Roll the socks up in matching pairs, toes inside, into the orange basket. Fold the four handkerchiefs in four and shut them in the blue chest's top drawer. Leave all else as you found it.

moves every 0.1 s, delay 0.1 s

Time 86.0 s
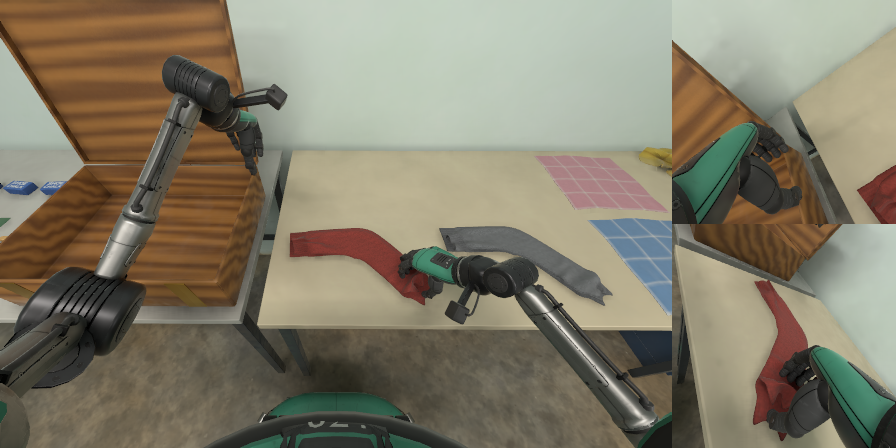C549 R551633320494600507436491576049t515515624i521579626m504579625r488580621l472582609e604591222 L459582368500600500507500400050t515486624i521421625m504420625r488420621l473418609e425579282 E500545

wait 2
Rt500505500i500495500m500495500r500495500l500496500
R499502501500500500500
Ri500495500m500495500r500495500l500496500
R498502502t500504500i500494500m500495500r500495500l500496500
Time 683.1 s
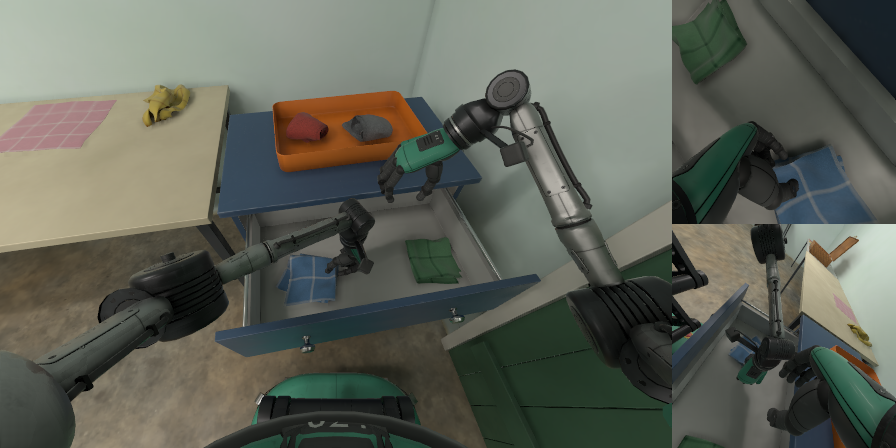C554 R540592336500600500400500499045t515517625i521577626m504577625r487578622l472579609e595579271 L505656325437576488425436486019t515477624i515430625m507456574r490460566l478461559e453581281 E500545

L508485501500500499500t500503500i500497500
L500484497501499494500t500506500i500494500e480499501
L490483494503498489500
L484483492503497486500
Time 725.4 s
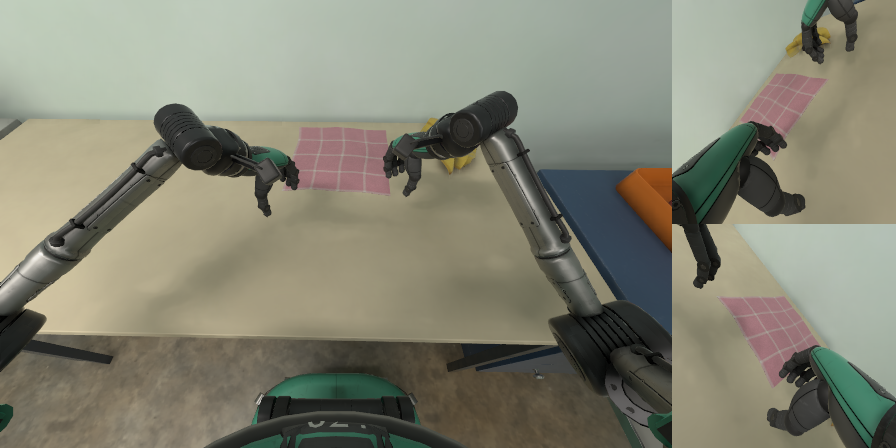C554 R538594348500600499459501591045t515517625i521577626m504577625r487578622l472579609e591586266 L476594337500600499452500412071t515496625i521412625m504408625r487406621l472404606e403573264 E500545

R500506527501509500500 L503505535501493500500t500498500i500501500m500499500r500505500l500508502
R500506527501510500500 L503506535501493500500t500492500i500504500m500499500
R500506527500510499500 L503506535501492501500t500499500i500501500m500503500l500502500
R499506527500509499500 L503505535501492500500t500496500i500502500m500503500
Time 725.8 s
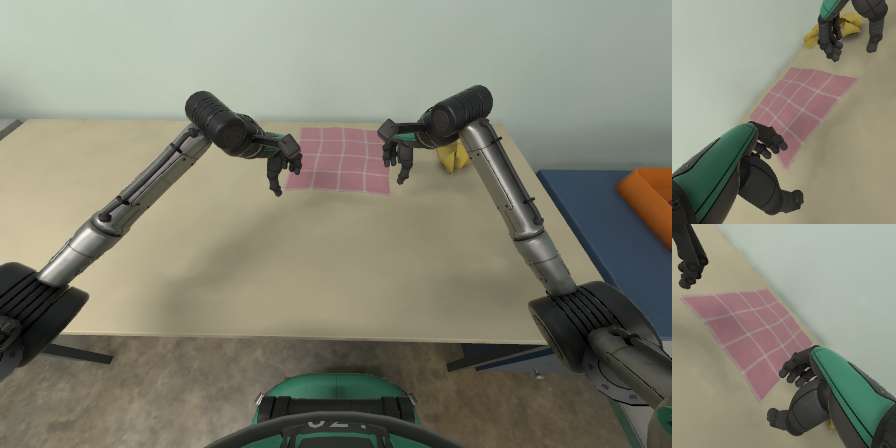C554 R538596361500600499474501597045t515517625i521577626m504577625r487578622l472579609e586584272 L477597354500600500463500407059t515489624i521417625m504412625r487414622l472413609e411574272 E500545

R500506527501509500500 L503505535501493500500t500502500i500499500
R500506526501509500500 L503505535501493500500m500501500
R500505527501509500500 L503505535501492500500
R500505527501509500500 L503505535501492500500t500497500i500503500m500503500r500503500l500504500
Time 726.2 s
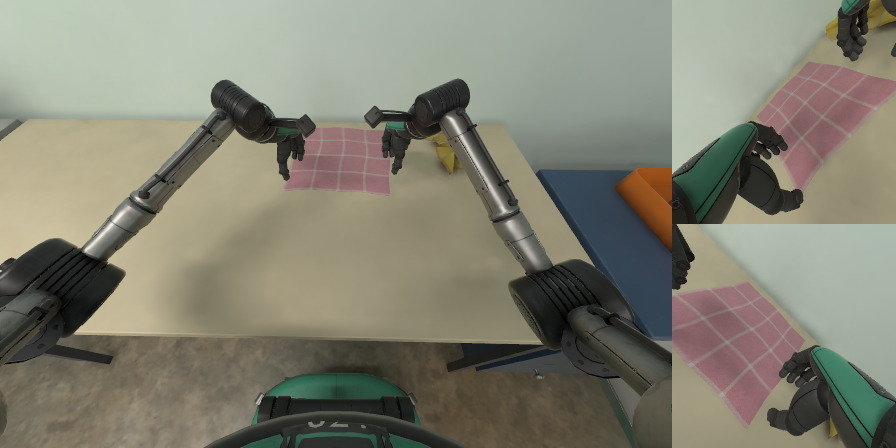C554 R538599373500600499487501599046t515517625i521577626m504577625r487578622l472579609e580581278 L478599369500600499473499404059t515490625i521417625m504415625r487415622l472413609e420573280 E500545

R500508525501507500500 L502507533501493500500t500495500i500505500m500505500r500505500l500506500
R500510522501506500500 L502510530501494500500i500505500m500505500r500505500l500506500
R500511521501505500500 L501511529501495501500t499500500i500501500m500501500r500505500
R500510521501504500500e492487512 L501511529501495501500t500491499i500505500m500502500
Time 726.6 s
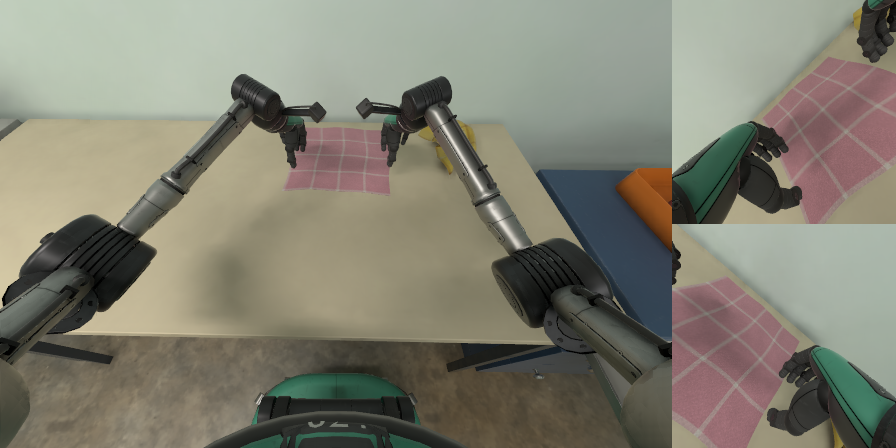C554 R538603383500600499497501600046t515517625i521577626m504577625r487578622l472579609e573577283 L479603382501600499483499402050t515486625i521421625m504420625r487420622l472420609e430570287 E500545

R499511521500504500500e494483513 L501510529501494500500t500499500i500502500m500502500
R501511521500504500500e491483514 L501511529501494500500t500494500i500504500m500503500
R501511521501504500500 L501511530501494500500t500502500i500499500
R500509520501504500500 L501510528501495500500
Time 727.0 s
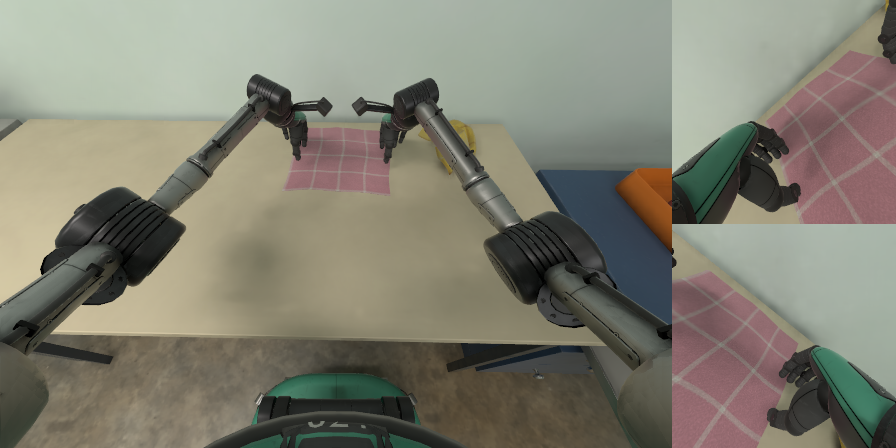C554 R538608392500600499503501600046t515517625i521577626m504577625r487578622l472579609e569571289 L480608395500600498490498400043t515481624i521425625m504422625r487422622l472420609e441564293 E500545

R500505513 L501505517502497500500
L500501506
R499500499
hold
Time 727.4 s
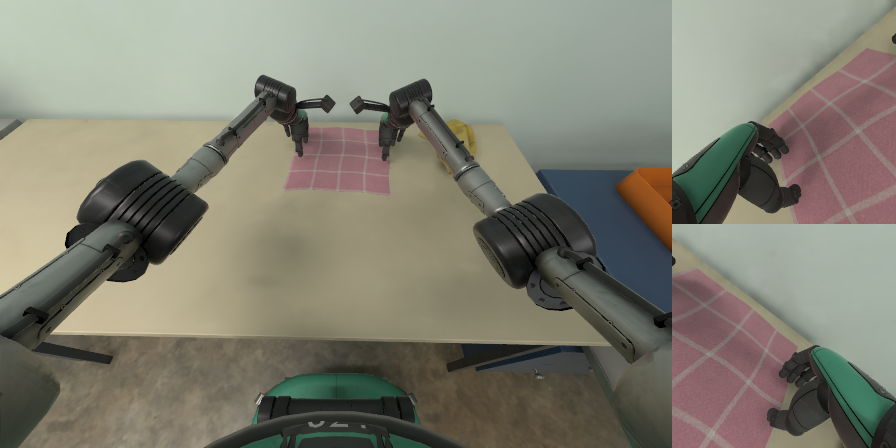C554 R537610397500600499505501600046t515517625i521577626m504577625r487578622l472579609e565566292 L480610400500600499494499400045t515484624i521423625m504423625r487422622l472420609e450557296 E500545

hold
hold
R500504499 L500503500
R500507498 L500507499
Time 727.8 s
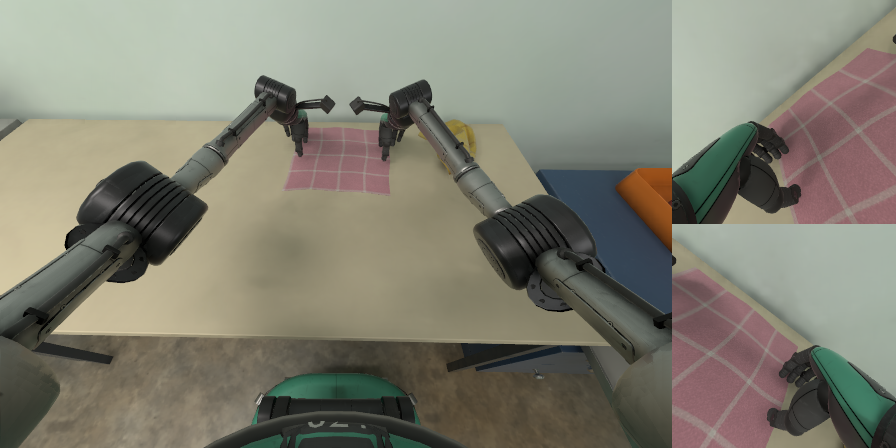C554 R537610397500600499505501600046t515517625i521577626m504577625r487578622l472579609e565566292 L480610401500600500494500400045t515484624i521423625m504423625r487422622l472420609e450557296 E500545

R499509498500501500500 L501509499
R499508498 L501508499499499501500
R500505499
L500501500500500500500
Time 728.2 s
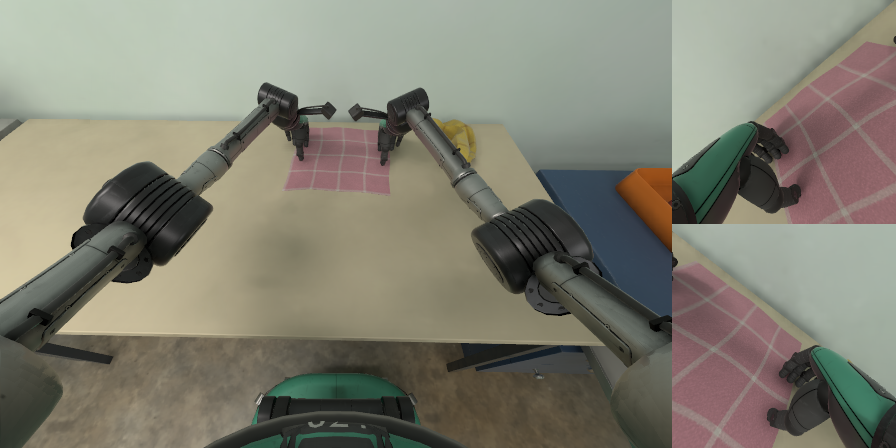C554 R537613396500600500506500600045t515517625i521577625m504577625r487578622l472579609e565568292 L480614400499600499495499400045t515484624i521423625m504423625r487422622l472420609e452558296 E500545

hold
hold
hold
R500503499 L500502499
R500505499 L500504499
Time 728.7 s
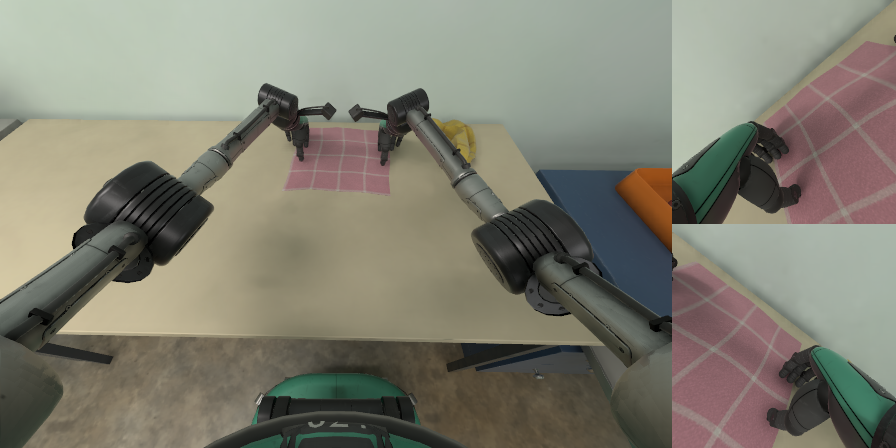C554 R537613396500600500506500600045t515517625i521577625m504577625r487578622l472579609e565568292 L480614401500600499494499400045t515484624i521423625m504423625r487422622l472420609e452558296 E500545

R501506499t500499500 L500506500m500499500
R501507499t500499500 L500507500
R501508500t500499500
Rt500498500 L499508500
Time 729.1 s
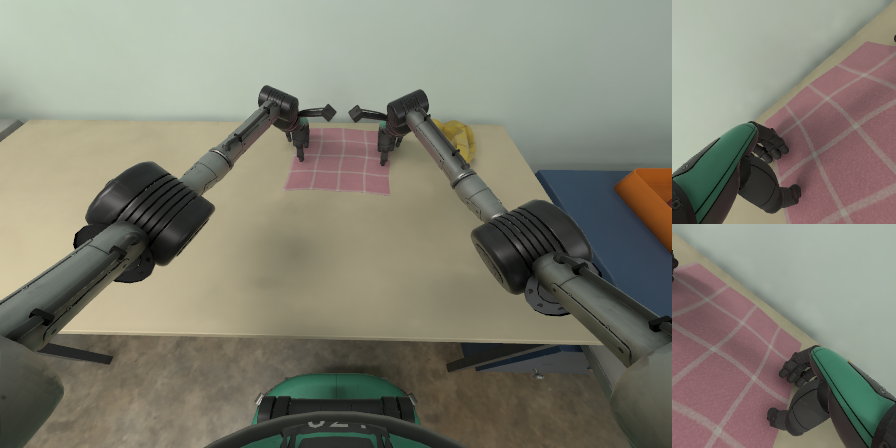C554 R537613397500600500506500600045t515517625i521578625m504578625r487578622l472579609e565568292 L481615401500600500494500400045t515484624i521423625m504423625r487422622l472420609e452558297 E500545

Rt500498500
R501509500m500500501 L500509500
Li501499501
Rt500498500
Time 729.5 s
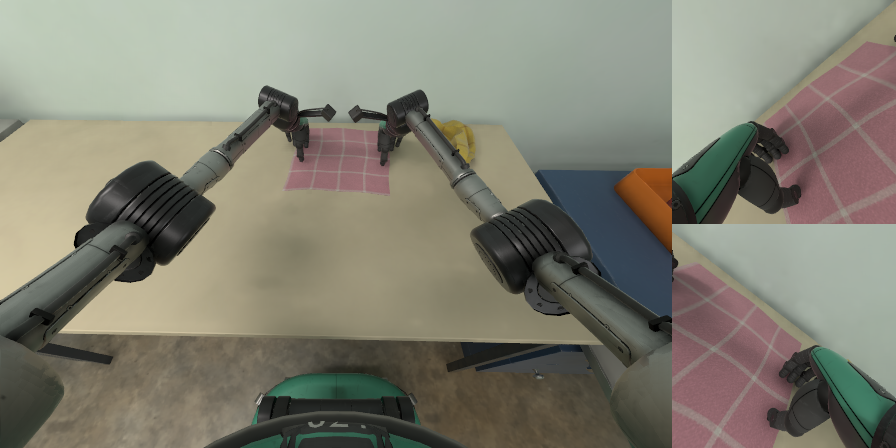C554 R537614397500600501506499600046t515517624i521577625m504577625r487578622l472579609e564568292 L480615401500600501494501400046t515484624i521423625m504423625r487422622l472420609e453557297 E500545

Lt500499501
Lm500499501
Rt500502500i500497500m500497501r500497499l500497500 Lt500497500i500503500m500502500r500503500l500504500
Rt500504500i500495500m500495500r500494499l500495500 Lt500494500i500506500m500505500r500505500l500506500
Ri500495500 Lm500505500r500505500l500506500
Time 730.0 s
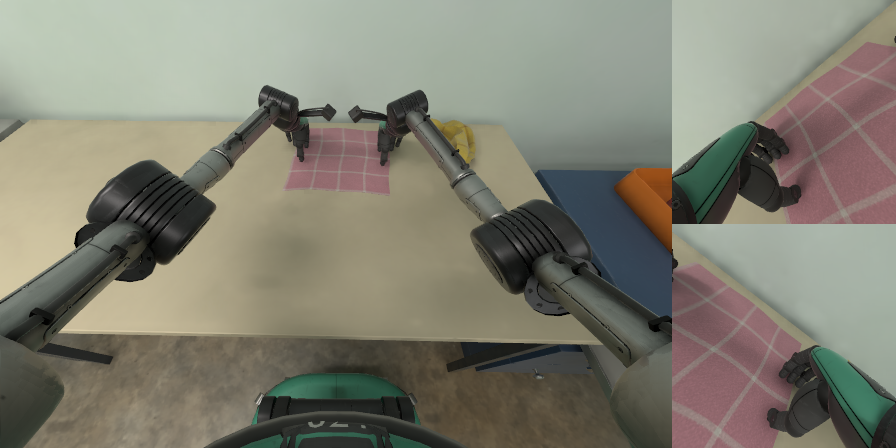C554 R537613397500600501506499600044t515517624i521576625m504576625r487576621l472578609e564568292 L481614401500600501494501400045t515484625i521424626m504423625r487424622l472423609e453557297 E500545

R501510500t500505500i500495500m500495500r500495500l501495500 L499509499i500506500m500505500r500505500l500506500
R501510500i500495500m500495500r500496500l501495500 Lt501494500i500506500m500505500r500505500l500505500
Ri500495500r500496500l500495500 Lt501494500i500506500m500505500r500505500l500505500
Rt501505500i500494500m500495500r500496500l500495500 L499510500t501493500i500506500m500505500r500505500l500505500
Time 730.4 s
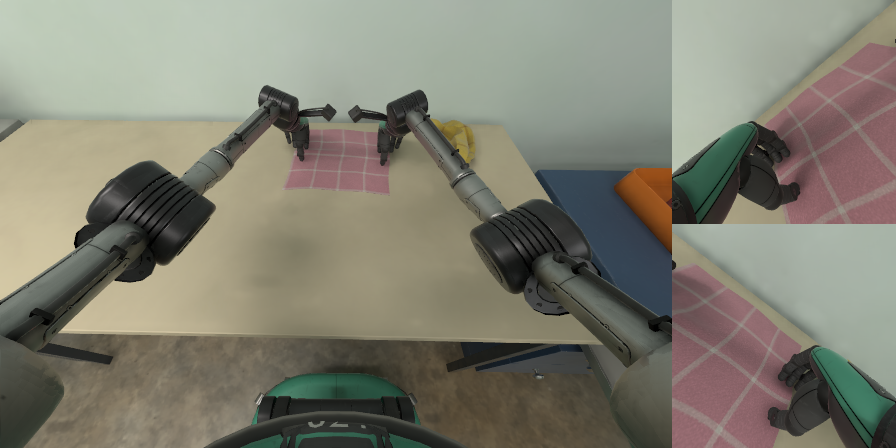C554 R537613397500600501506499600037t514518624i521571626m504570625r487569621l473571609e564568293 L481614401500600501494501400035t514480625i521430626m504430625r487431622l472430609e453558297 E500545

Rt501505500i500494500m500496500r500496500l500495500 Lt501493500i500507500m500505500r500505500l500505500
Rt501505500i500494500m500495500r500496500l500495500 Lt501492499i500507500m500505500r500505500l500505500
Rt501506500i500494500m500495500r500496500l500495500 Lt501491499i500507500m500505500r500505500l500505500
Ri500494500m500496500r500496500l500495500 Lt500491499i500502499m500506499r500505500l500505500
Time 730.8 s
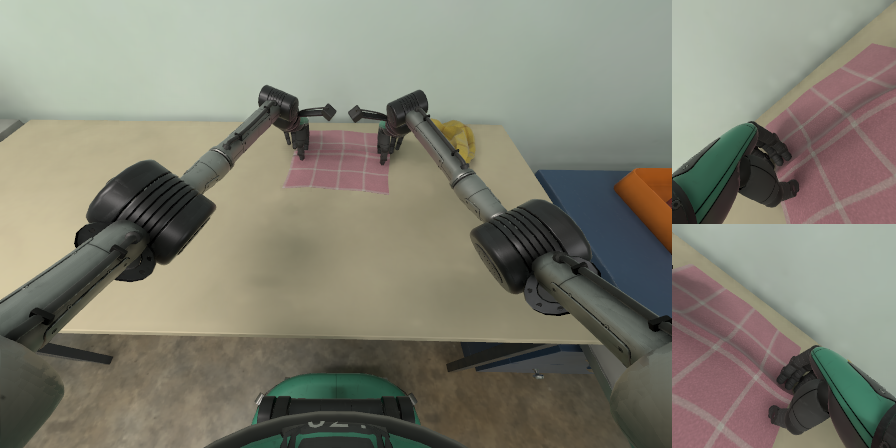C554 R537613397500600501506499600030t515520624i521566626m504565625r487565621l472566609e564568293 L481614401500600500494500400027t515477625i521436626m504435626r487436622l472436609e453557297 E500545

Rt500506500i500494500m500495500r500496500l500495500 Lt500497499m500506499r500505500l501505500
R502509500t500507500i500494500m500495500r500496500l500495500 Lm500505500r500505500l501505500
R501510500499500499500t500507500i500494500r500496500l500495500 Lm500504501r500505500l500505500
Rt500508499i500494499m500495500r500496500l500494500 Li500498500m500504500r500505500l500505500
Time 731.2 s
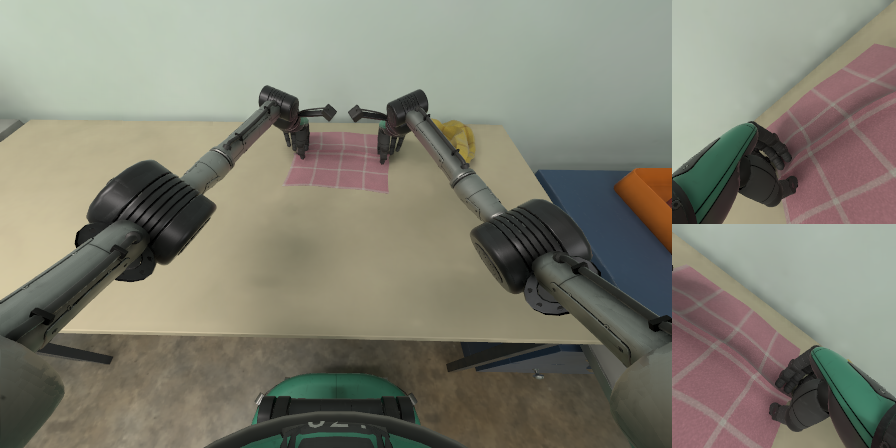C554 R537613397499600500506500600020t515524625i521559626m504559625r487560621l472559609e564568293 L481614401500600500494500400017t515473624i521438625m504442625r487443622l473442609e453557297 E500545

Rt500503499i500494499m500495500r500496500l500494500 L498510500m500504500r500505500l500505500
R502509501i500495500m500495500r500496500l501494500 Lm500504501r500506500l500505500
Ri500496500m500495500r500495500l501495500 Li500497501m500504501r500506500l500504500
R502509501i500495499m500495500r500495500 Lm500504501
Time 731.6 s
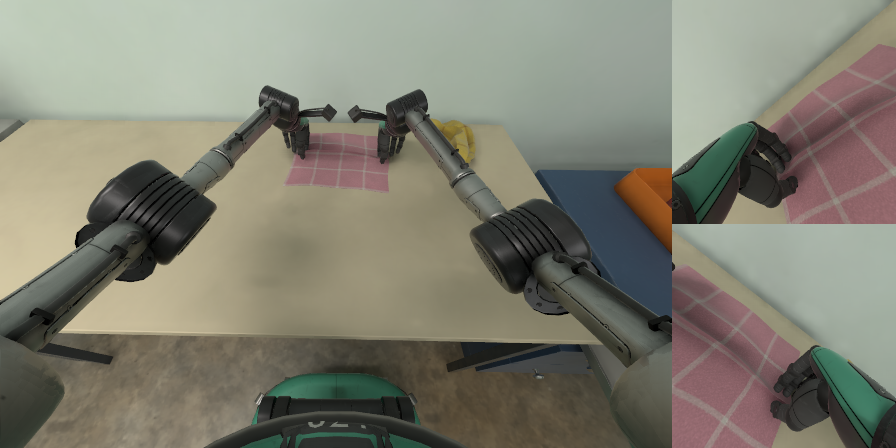C554 R537613397500600500506500600010t514527624i521551625m504553625r487555621l472552610e564568293 L481615401500600500494500400015t515473624i521438624m504447625r487449622l472449609e453557297 E500545

Rm500495500r500495500 L498511500t500491499i500501500m500501500r500495500l500497500
R502510500t501511498i500496498m500499499r500495500 Lt502473492i500510497m500505497r500495500l500495500
Rt503528491i498488494m501495497 Lt505459482i499519493m501509495
Rt505542481i497480489m501491494 L498510500t505461479i499519492m501511494l500499500
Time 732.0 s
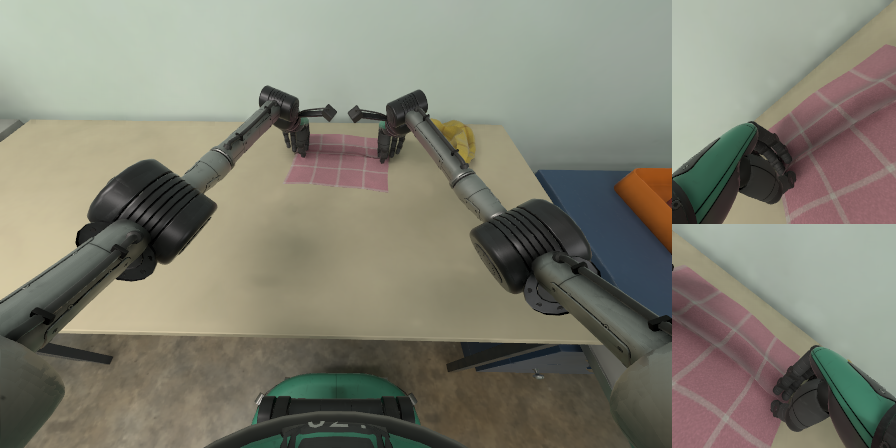C554 R537614397500600500506500600004t515529624i521547624m504548624r487548622l473549609e564568293 L481615401500600500494500400002t517463623i521442623m504451624r487448622l472447609e453557297 E500545

Rt506543478i496477488m501490495 Li500517492m500512494r500501500
Ri495478488m501490494 Li500517493m500512495r500502500l500502500
Rt508540478i496477486m503488494 L497510499t501467481r500503500
Rm502487494 Lt501467480i498518492m499513494l501502500
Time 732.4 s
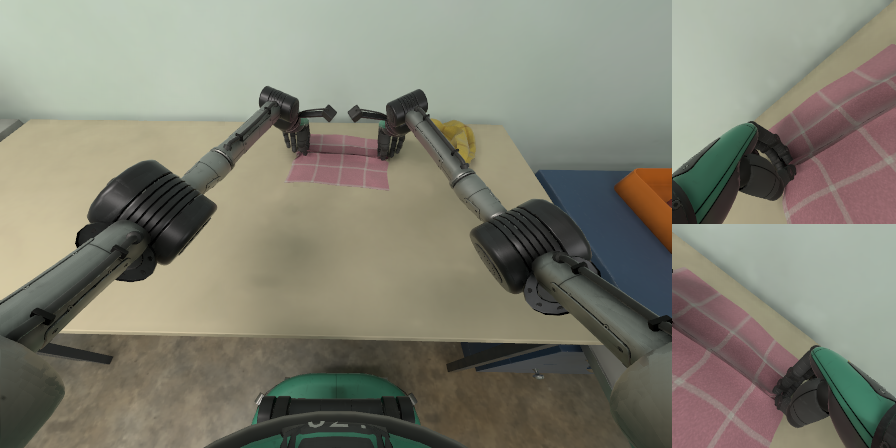C554 R537613397500600501506499600000t513536622i521546624m505548624r487547621l473549609e564568292 L481615401500600500494500400000t520459621i520444623m506452624r487449622l472447609e453557297 E500545

L497511500t501466480i500519492l501502500
Rt508539478m502486493 Lm500513494r500501500
Rm503486492 Lt499465479r500502500l500502500
Ri496476486 Lt497464479
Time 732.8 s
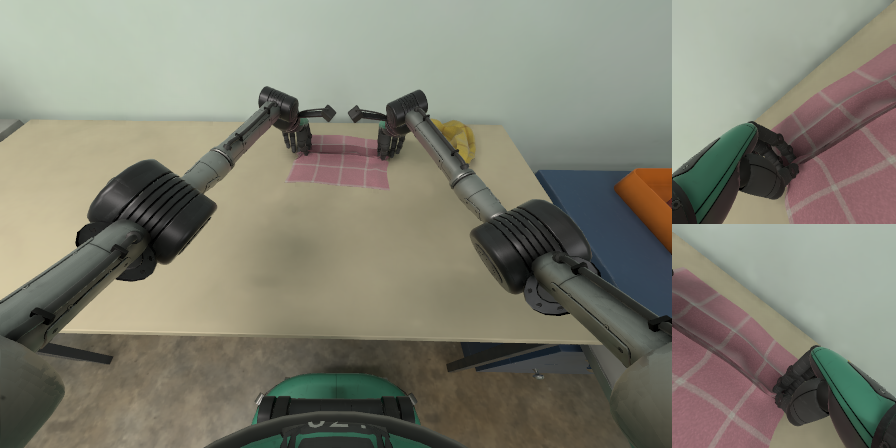C554 R537613397500600501506499600000t513539622i521548625m504548626r487547621l473549609e564568293 L481615402500600501494501400000t526459622i528445624m505455623r487451622l473450609e453557297 E500545

hold
Lt497464479m500503499
hold
R502509500 L500510499
R502506500 L500507499
R502501501 L500503500i491519491
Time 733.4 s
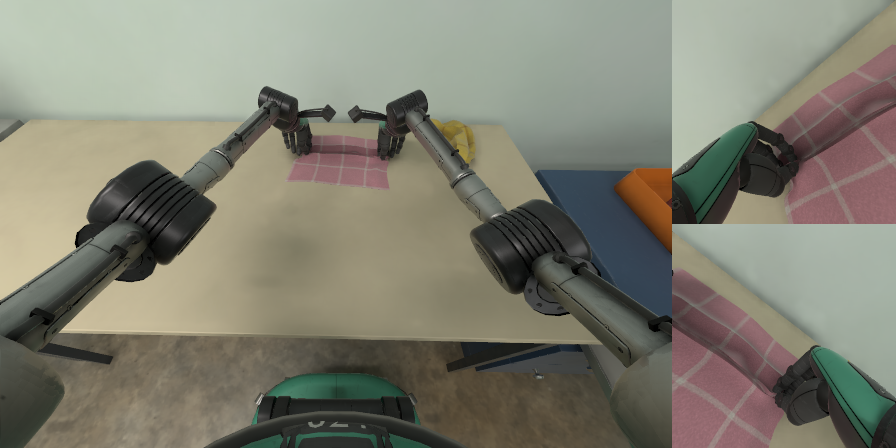C554 R537613397500600501506499600000t513539622i522548625m503548626r487547621l473549609e564568293 L481615401500600501494501400000t526458622i529445624m505463620r487453622l472451609e453557297 E500545

R502497500 L500498500t496464478
R501493500 L499494500i493521491
R500490500 L499491499i496523489
R500488500 L499489499i498526488
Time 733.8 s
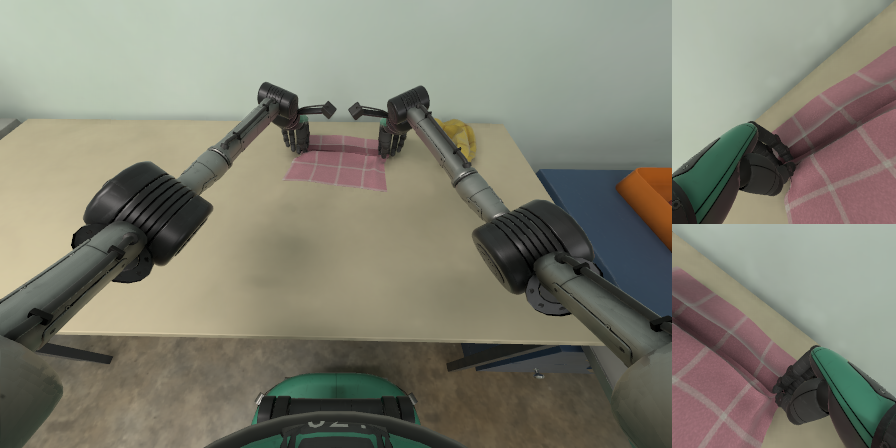C554 R537612396500600500506500600000t513540622i522548625m503548626r487547621l473549609e565568291 L481614400500600499494499400000t522455622i523442625m505463620r487453622l472451609e452558296 E500545

R500489500 L499489499
R500489500 L500489500
R500490500 L501490500
R500491500 L501491500
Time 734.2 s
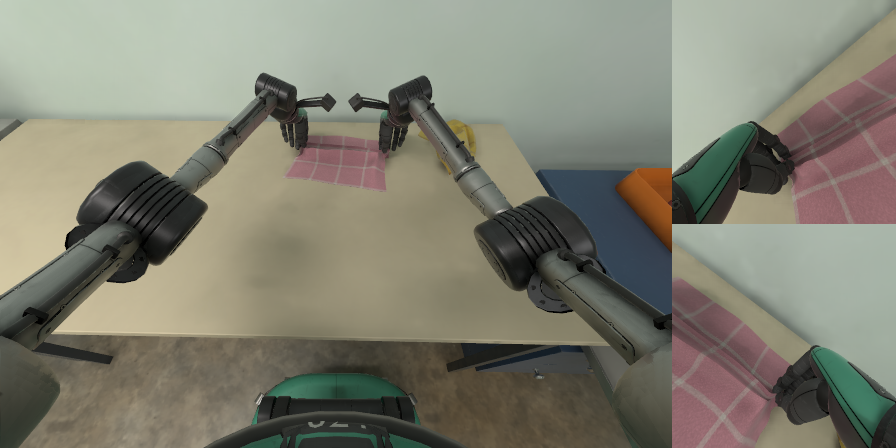C554 R537608396500600500506500600000t513540622i522548625m503548626r487547621l473549609e565567292 L480609400500600499494499400000t521452621i522440626m505465619r487453622l472451609e450557296 E500545

R500494500 L500495500
hold
hold
hold
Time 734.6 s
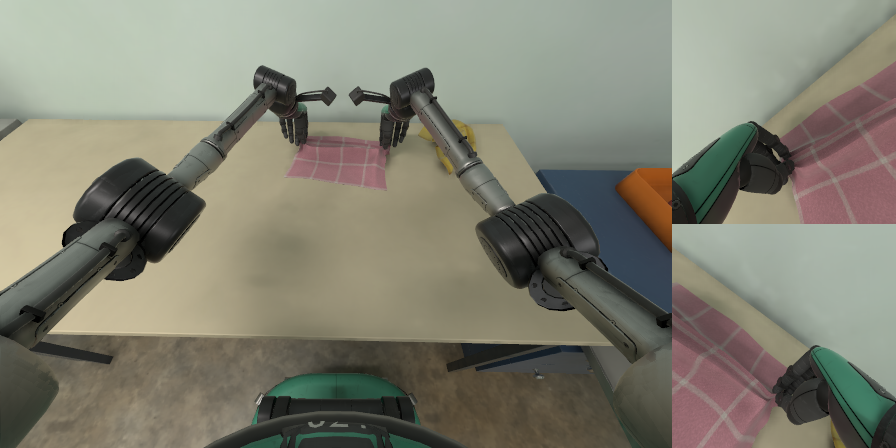C554 R537604396500600500506500600000t513540622i522548625m503548626r487547621l473549609e565566292 L480606401500600499494499400000t521452621i522440626m505465619r487453622l472451609e450557297 E500545

hold
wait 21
R500498499 L500498499
R500491499 L500490498
R500484499 L500482497
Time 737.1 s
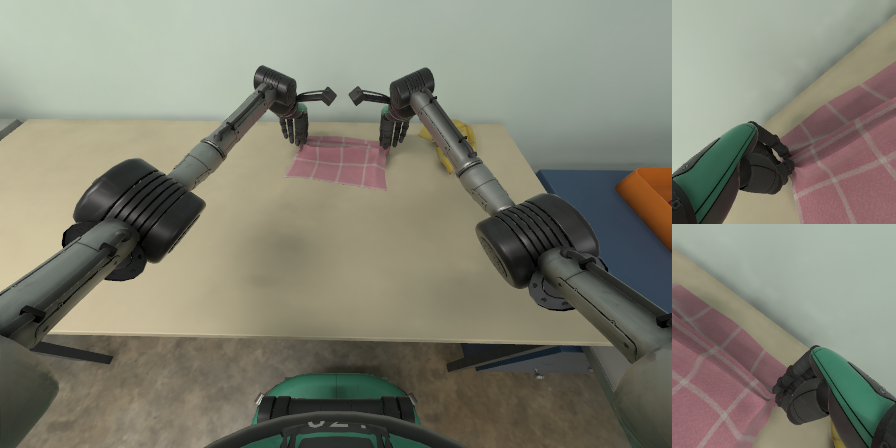C554 R537604396500600500506500600000t513540622i522548625m503548626r487547621l473549609e565566292 L480606400500600499494499400000t521452621i522440626m505465619r487453622l472451609e450557297 E500545

R500479499 L500478497501499500500
R500479499500499500500 L500478497
R499478499 L501478497
R500479499500499501500 L500478497
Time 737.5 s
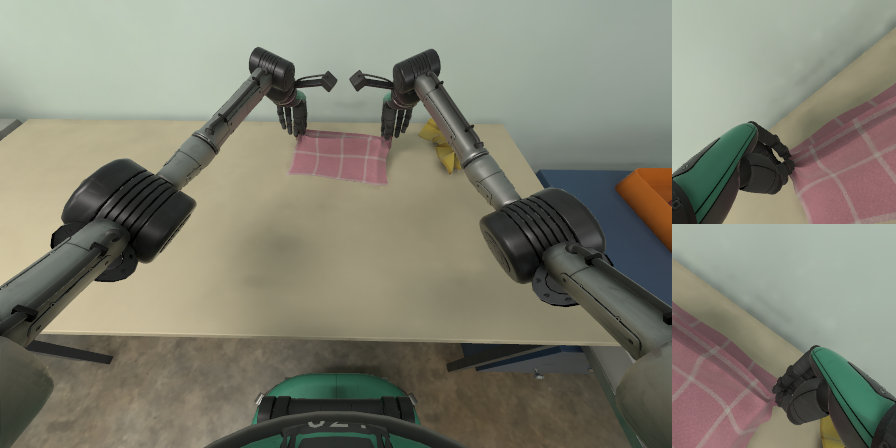C554 R537596396500600500505500600000t513540622i522548625m503548626r487547621l473549609e566564293 L481597399500600500495500400000t521452621i522440626m505465619r487453622l472451609e447557297 E500545

R500479499 L500478497500499500500
R500479498500499500500 L501478496
R499480492 L501479490500499500500
R500482487500499500500 L500481484
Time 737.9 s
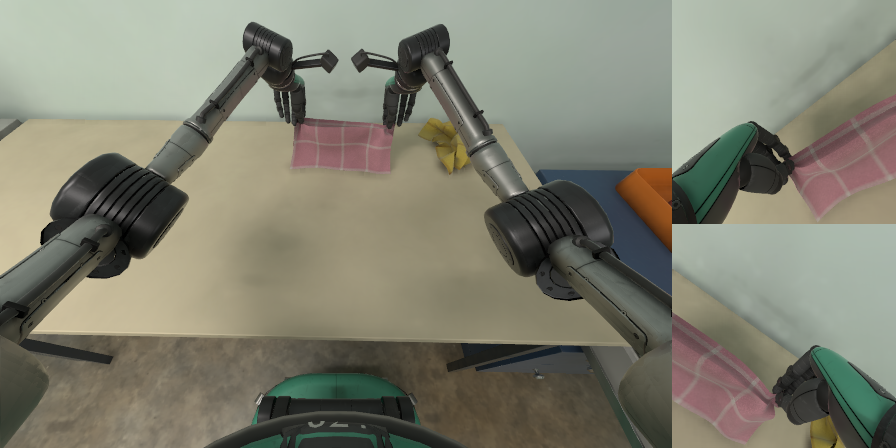C554 R537588395500600500504500600000t513540622i522548625m503548626r487547621l473549609e567562294 L481589398500600501496501400000t521452621i522440626m505465619r487453622l472451609e445555297 E500545

R500483484500498500500e514503497 L499482481500499500500
R499482484500498500500e515501497 L500483480499498500500
R500482484500498500500 L500483480499498500500
R500484484 L500484480e488502497
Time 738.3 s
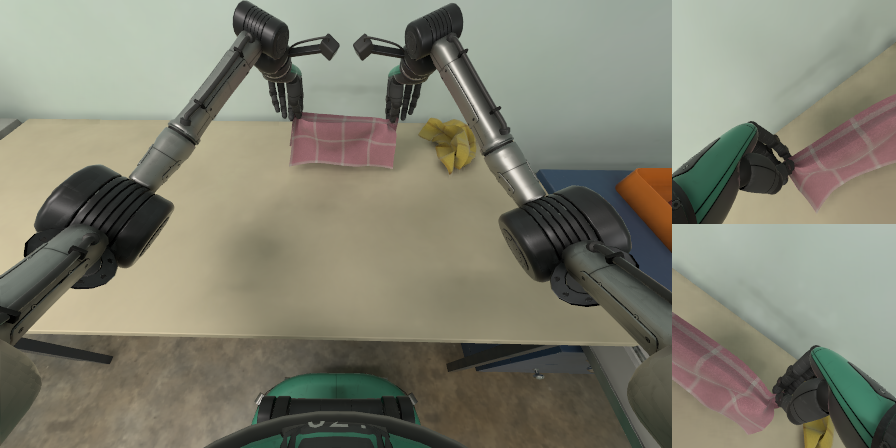C554 R537580389500600501502499600000t513540622i522548625m503548626r487547621l473549609e572563293 L481581391500600501498501400000t521452621i522440626m505465619r487453622l472451609e440558295 E500545

R500489480499499500500 L500489478e486504495
R499495476 L500495475
R499498474e514510491 L501499474
R500499474e515509491 L500499474
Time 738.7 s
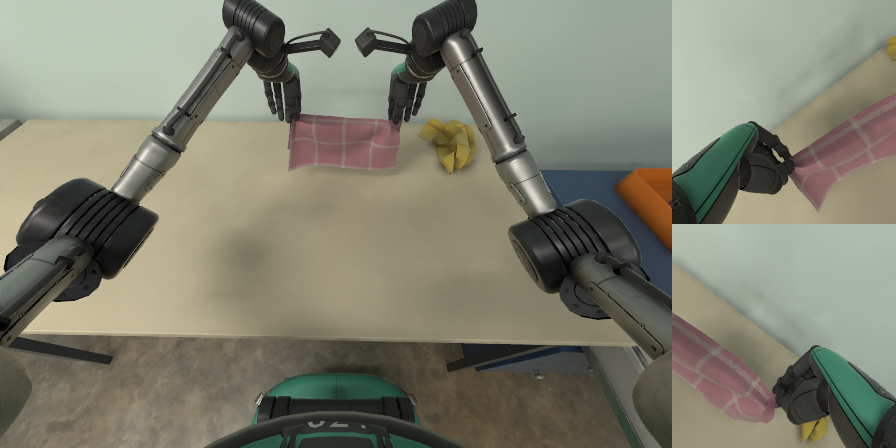C554 R537576381500600501501499600000t513540622i522548625m503548626r487547621l473549609e576566291 L481576382500600501499501400000t521452621i522440626m505465619r487453622l472451609e434561293 E500545

R500499475 L500499473
R499499474 L500499473
R499498474 L499499474
R499498474 L500499474
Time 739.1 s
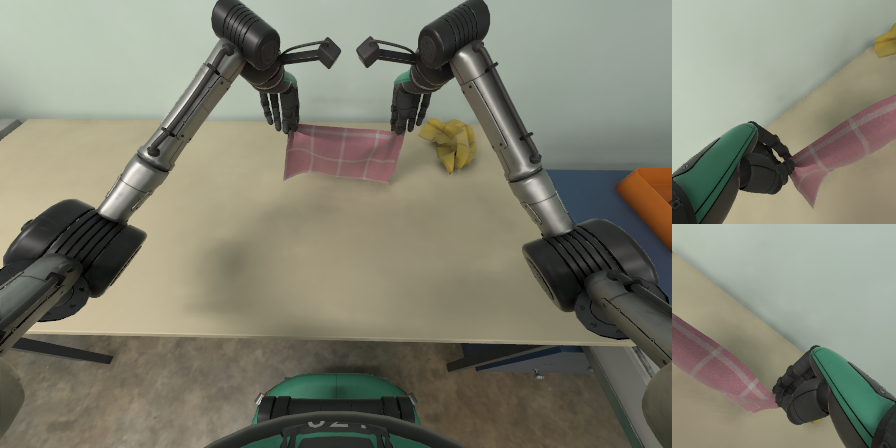C554 R537575368500600501501499600000t513540622i522548625m503548626r487547621l473549609e581570286 L481576369500600501499501400000t521452621i522440626m505465619r487453622l472451609e429565289 E500545

R500498475 L500499474
R500499474 L500499474
R499499474 L500499474
R499499474 L500499473
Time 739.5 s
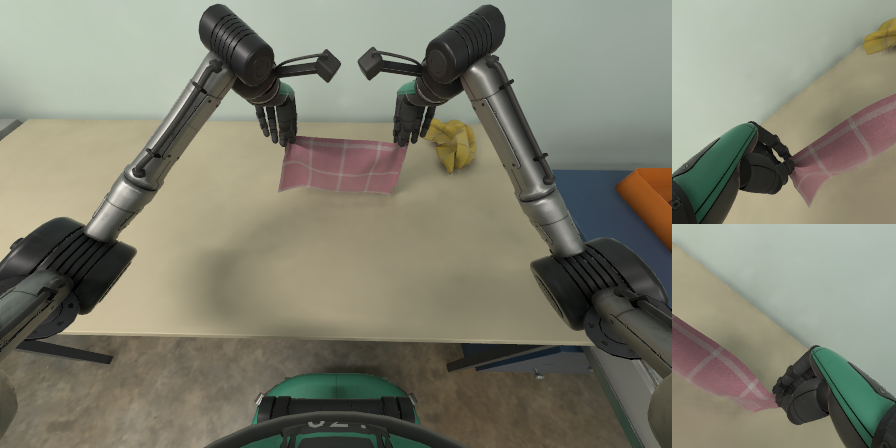C554 R537575359500600501501499600000t513540622i522548625m503548626r487547621l473549609e585574282 L480575359500600501499501400000t521452621i522440626m505465619r487453622l472451609e425569285 E500545

R499498474 L500499473
R500498476 L500498476
R500499485 L500499485
hold
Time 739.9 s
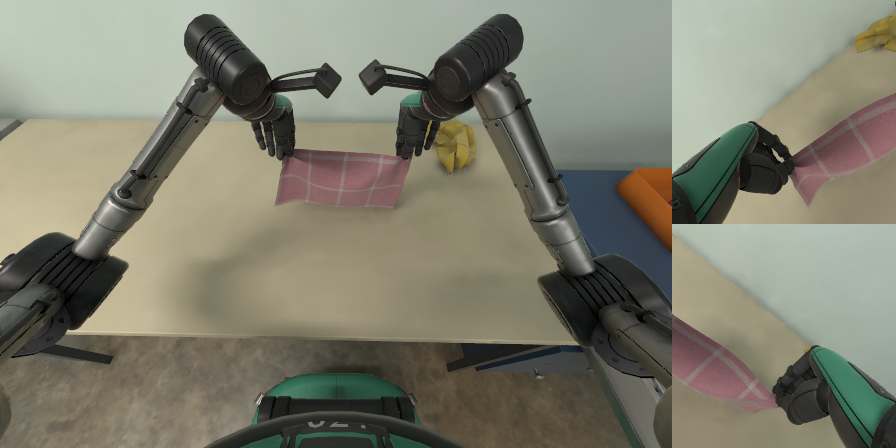C554 R537574348500600501501499600000t513540622i522548625m503548626r487547621l473549609e588577278 L481575349500600501499501400000t521452621i522440626m505465619r487453622l472451609e421572282 E500545

hold
hold
hold
L500499499
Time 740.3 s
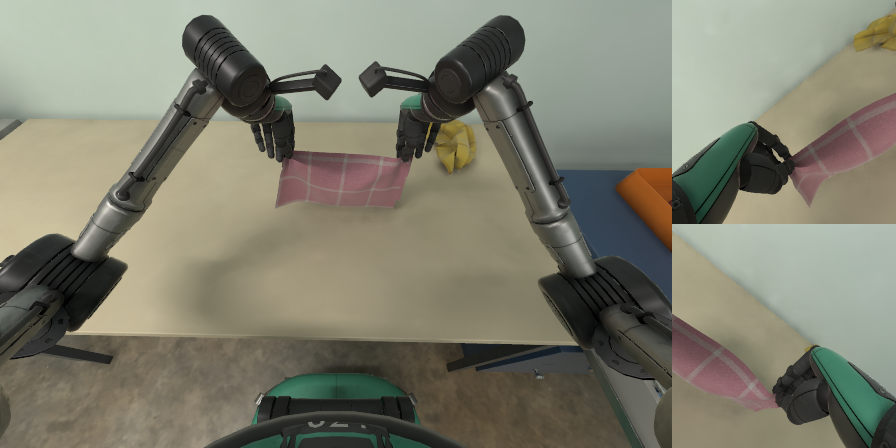C554 R537575347500600500501500600000t513540622i522548625m503548626r487547621l473549609e588578277 L481575347500600500499500400000t521452621i522440626m505465619r487453622l472451609e421572281 E500545

hold
hold
hold
hold
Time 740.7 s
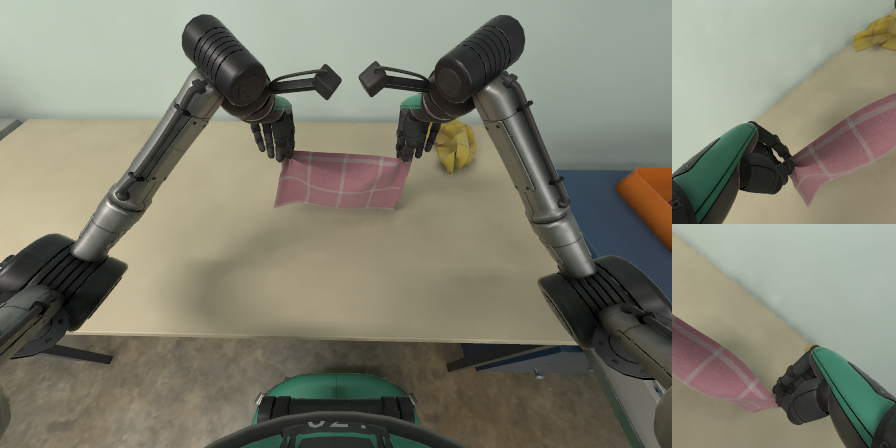C554 R537575347500600500501500600000t513540622i522548625m503548626r487547621l473549609e588578277 L481575347500600500499500400000t521452621i522440626m505465619r487453622l472451609e421572281 E500545

hold
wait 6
R500504498 L500504498
R500508496 L500508496
R500510495 L500510495
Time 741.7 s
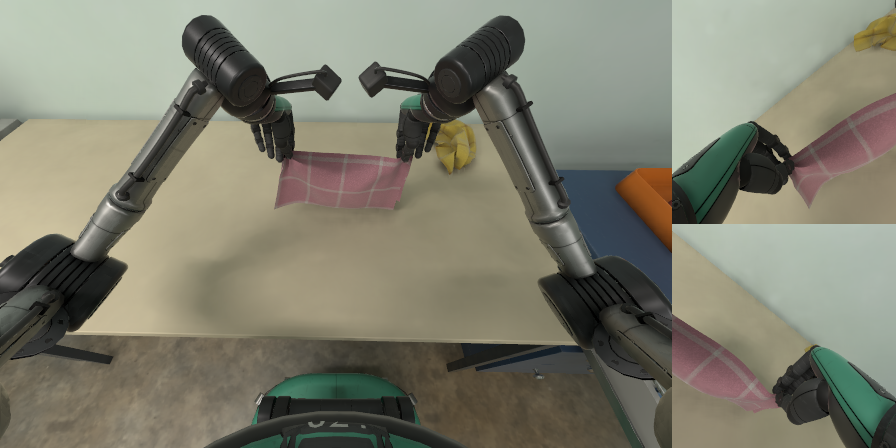C554 R537575347500600500501500600000t513540622i522548625m503548626r487547621l473549609e588578277 L480575347500600500499500400000t521452621i522440626m505465619r487453622l472451609e421573281 E500545

R500510495 L500510495
R500510495 L500510494
R500510496 L500510495
R500511500499500500500 L500511501499499500500
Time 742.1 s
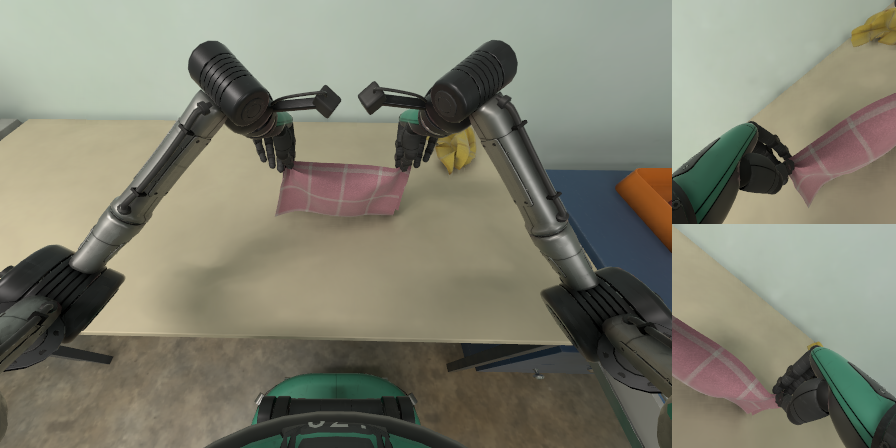C554 R537579345500600500501500600000t513540622i522548625m503548626r487547621l473549609e589580274 L480580345500600500499500400000t521452621i522440626m505465619r487453622l472451609e420575278 E500545

R500512505 L500512506498499500500e500499500
R500513508498500500500 L500513509497500500500
R500513509497500500500 L500512509497500500500
R500512510497500500500 L500512509497500500500
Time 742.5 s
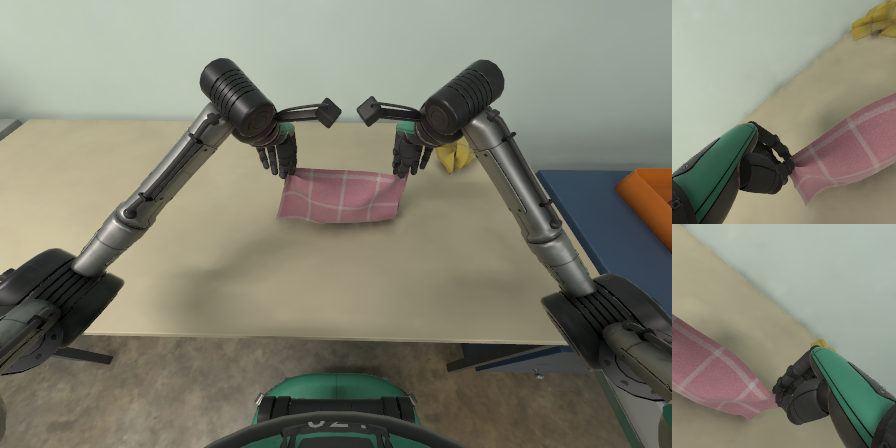C554 R537585346500600498501502600000t513540622i522548625m503548626r487547621l473549609e589581273 L480585347500600498500498400000t521452621i522440626m505465619r487453622l472451609e419575278 E500545

R501511511496500500500 L500511511496500500500
R500511512496500500500 L500511512496500500500
R500511512496500500500 L501511512496500500500
R500511512496500500500 L500511511496500500500
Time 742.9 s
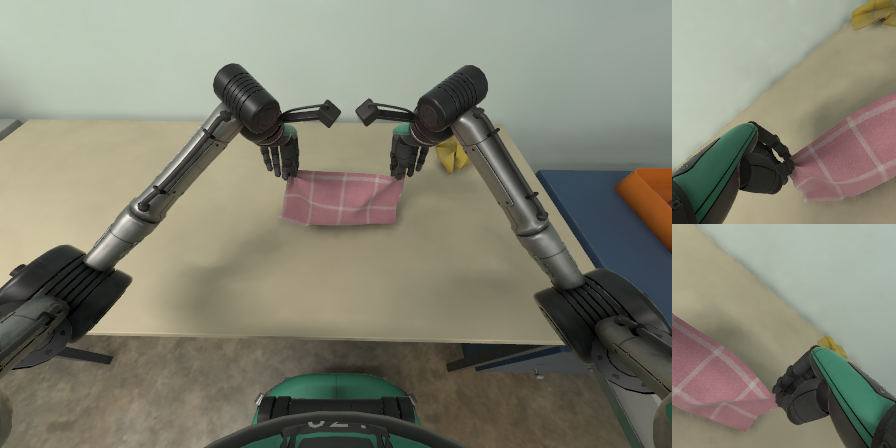C554 R537590351500600492501508600000t513540622i522548625m503548626r487547621l473549609e587581275 L481590351500600492500492400000t521452621i522440626m505465619r487453622l472451609e422575279 E500545

R501511511495500500500 L500511511496500500500
R500511511495500500500 L500511512495500500500
R500511512496500500500 L500511512495500500500
R500511512496500500500 L500510512495500500500
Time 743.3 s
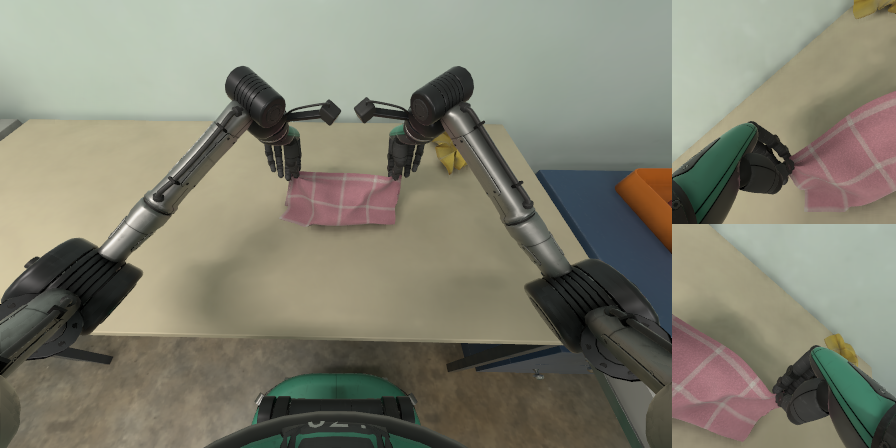C554 R537595355500599485500515599000t513540622i522548625m503548626r487547621l473549609e584580278 L481595356500599485500484401000t521451620i522440626m505465619r487453622l472451609e425575281 E500545

R500510512495500500500 L500510513495500500500
R501510513494500500500 L500510513495500500500
R501510513494500500500 L500510513495500500500
R500510513495501500500 L500510513495500500500
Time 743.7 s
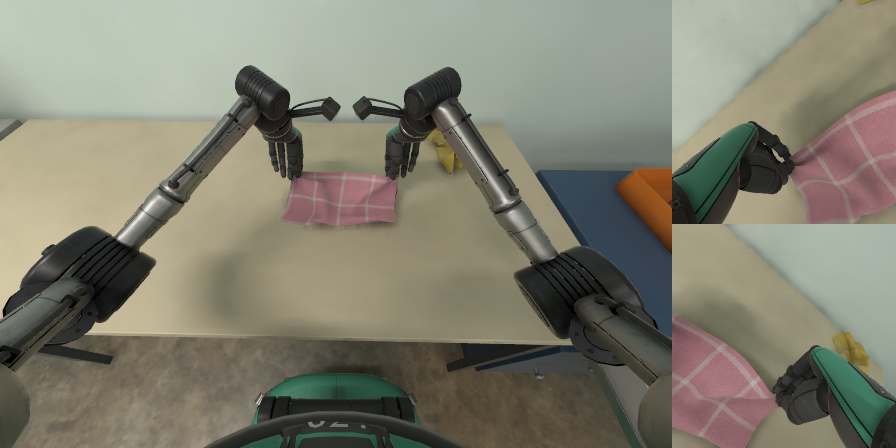C554 R537599361500597477500523597000t513540622i522548625m503548626r487547621l473549609e580577281 L481600361500597476499476403000t521451620i522440626m505465619r487453622l472451609e430573285 E500545

R500510513495501500500 L499510513495500500500
R500510513495500500500 L500510513495500500500
R500510512495500500500 L500510513495499500500
R501508512496500500500 L500508512496499500500
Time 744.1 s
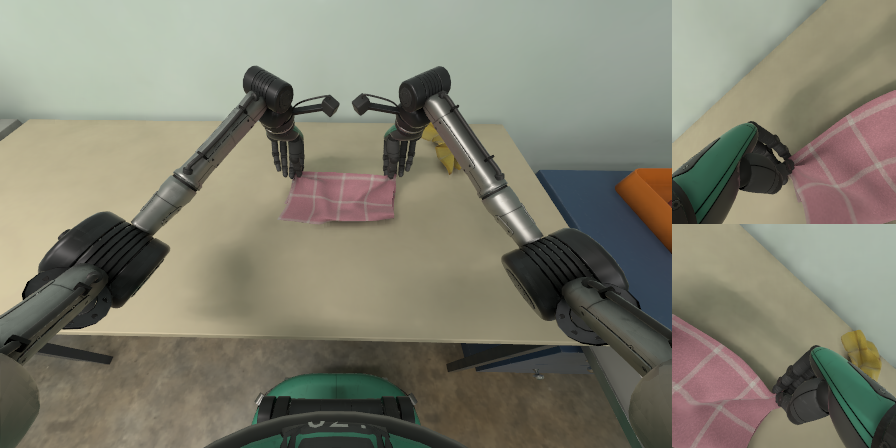C554 R537604366500595469501531595000t513540622i522548625m503548626r487547621l473549609e576574286 L481604366500595468499468405000t521451620i522440626m505465619r487453622l472451609e435570288 E500545

R501506511497500500500 L500506512497500500500
R501505511498500500500 L499506511497500500500
R500506511498500500500 L500506511498500500500t500471480
R500506511498500500500 L500505511498500500500
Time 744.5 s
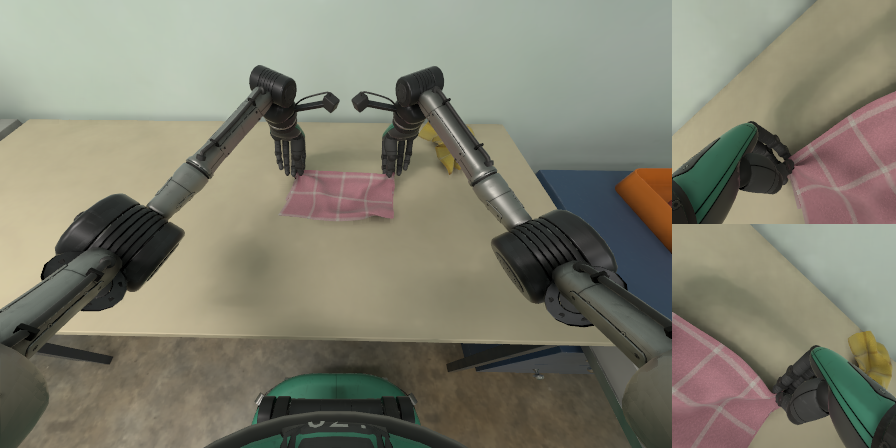C554 R537607370500593464500536593000t513540622i522548625m503548626r487547621l473549609e571569290 L481607370500593463499463407000t521451620i522440626m505465619r487453622l472451609e441565292 E500545

R500506511497500500500 L500505511498500501500
R500506511 L500505511498500500500
R500505509498500500500 L499505510498500500500
R500503506 L500503506
